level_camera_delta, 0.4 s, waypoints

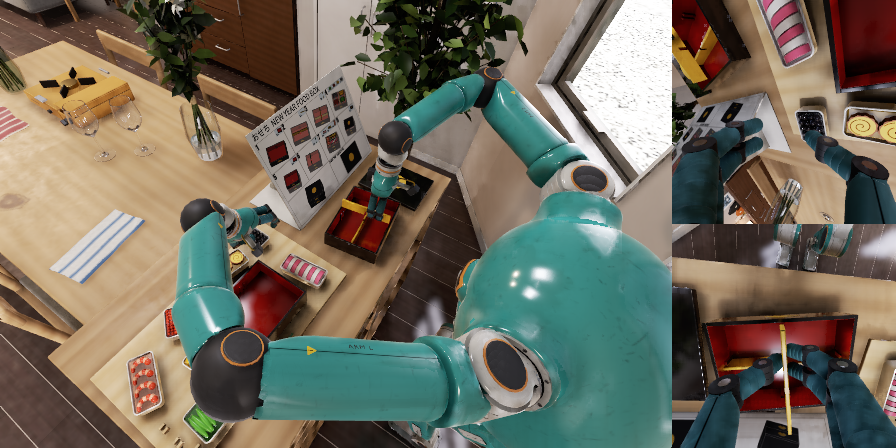R 143 688 573, -2 100 -6, -42 -6 -91, 0, tips 0 -8 145, 12 9 147, -12 9 147. L -154 655 482, 24 82 52, -74 50 -45, 46, tips 0 32 145, 12 -31 146, -12 -31 147. Base. Camera 777, 4 79 61, 100 -4 0

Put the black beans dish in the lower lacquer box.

R500500500500500500500t500512494i500491496m500489495 L472542533448473515511t500506500i500495500m500495500 B500500500
